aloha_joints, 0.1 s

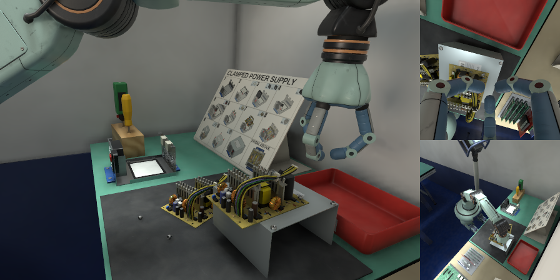R joints 23 39 42 6 89 77, 584 -220 167, -2 4 -100, -16 -99 -3, 19, tips 0 -18 133, 15 8 132, -15 9 132. Torso joints 93. Base. Camera 247 -522 330, 39 87 -31, 91 -41 1
[0.393, 0.680, 0.737, 0.110, 1.556, 1.344, 0.13, 0.000, -0.018, 0.133, 0.015, 0.008, 0.132, -0.015, 0.009, 0.132, 0.093, 0.000, 0.000, 0.000]

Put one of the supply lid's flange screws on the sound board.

[0.389, 0.752, 0.668, 0.088, 1.520, 1.331, 0.13, 0.000, -0.018, 0.133, 0.015, 0.009, 0.132, -0.015, 0.009, 0.132, 0.093, 0.000, 0.000, 0.000]
